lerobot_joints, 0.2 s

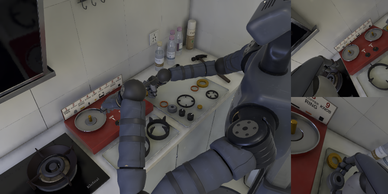R joints 27 40 -43 93 11 -80 78, 557 -325 65, 0 0 -100, 75 -66 0, 36, tips 15 21 124, 24 73 125, 6 71 125, -10 40 61, -21 40 55. L joints 63 46 -46 123 61 -92 38, 494 150 365, 0 0 -100, -91 41 0, 96, tips 15 12 123, 21 -106 124, 4 -106 125, -13 -107 122, -28 -104 102. Torso joints 802. Base. Camera 158 682 1026, 30 -68 -67, -93 -38 -3
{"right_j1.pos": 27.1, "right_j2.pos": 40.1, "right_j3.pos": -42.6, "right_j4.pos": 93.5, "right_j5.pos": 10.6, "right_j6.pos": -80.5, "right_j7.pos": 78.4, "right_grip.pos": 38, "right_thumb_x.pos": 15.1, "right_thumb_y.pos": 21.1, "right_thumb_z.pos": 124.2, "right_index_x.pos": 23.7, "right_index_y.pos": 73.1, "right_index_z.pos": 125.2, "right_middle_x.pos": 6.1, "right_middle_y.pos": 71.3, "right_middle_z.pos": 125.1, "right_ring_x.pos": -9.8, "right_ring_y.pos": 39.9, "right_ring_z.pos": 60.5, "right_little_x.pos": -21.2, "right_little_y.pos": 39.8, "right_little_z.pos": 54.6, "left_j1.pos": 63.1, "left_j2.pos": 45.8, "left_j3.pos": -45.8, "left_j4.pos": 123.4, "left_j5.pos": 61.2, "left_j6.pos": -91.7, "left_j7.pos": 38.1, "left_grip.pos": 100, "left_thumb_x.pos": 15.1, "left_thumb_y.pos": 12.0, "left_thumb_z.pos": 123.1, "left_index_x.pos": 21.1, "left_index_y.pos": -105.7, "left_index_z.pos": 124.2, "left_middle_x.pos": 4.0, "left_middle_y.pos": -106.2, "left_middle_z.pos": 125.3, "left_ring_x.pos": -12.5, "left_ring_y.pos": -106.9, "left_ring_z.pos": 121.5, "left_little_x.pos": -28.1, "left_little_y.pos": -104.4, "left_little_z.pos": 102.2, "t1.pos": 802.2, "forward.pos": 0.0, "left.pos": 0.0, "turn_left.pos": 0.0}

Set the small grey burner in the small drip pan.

{"right_j1.pos": 32.8, "right_j2.pos": 37.7, "right_j3.pos": -42.4, "right_j4.pos": 93.1, "right_j5.pos": 12.9, "right_j6.pos": -83.8, "right_j7.pos": 73.2, "right_grip.pos": 22, "right_thumb_x.pos": 16.1, "right_thumb_y.pos": 39.1, "right_thumb_z.pos": 120.2, "right_index_x.pos": 22.6, "right_index_y.pos": 64.1, "right_index_z.pos": 123.2, "right_middle_x.pos": 6.1, "right_middle_y.pos": 62.3, "right_middle_z.pos": 122.1, "right_ring_x.pos": -9.8, "right_ring_y.pos": 40.9, "right_ring_z.pos": 57.5, "right_little_x.pos": -20.9, "right_little_y.pos": 40.1, "right_little_z.pos": 53.1, "left_j1.pos": 63.0, "left_j2.pos": 45.9, "left_j3.pos": -45.8, "left_j4.pos": 123.3, "left_j5.pos": 61.2, "left_j6.pos": -91.6, "left_j7.pos": 38.0, "left_grip.pos": 100, "left_thumb_x.pos": 15.1, "left_thumb_y.pos": 12.0, "left_thumb_z.pos": 123.1, "left_index_x.pos": 21.1, "left_index_y.pos": -105.7, "left_index_z.pos": 124.2, "left_middle_x.pos": 4.0, "left_middle_y.pos": -106.2, "left_middle_z.pos": 125.3, "left_ring_x.pos": -12.5, "left_ring_y.pos": -106.9, "left_ring_z.pos": 121.5, "left_little_x.pos": -28.1, "left_little_y.pos": -104.4, "left_little_z.pos": 102.2, "t1.pos": 802.2, "forward.pos": 0.0, "left.pos": 0.0, "turn_left.pos": 0.0}
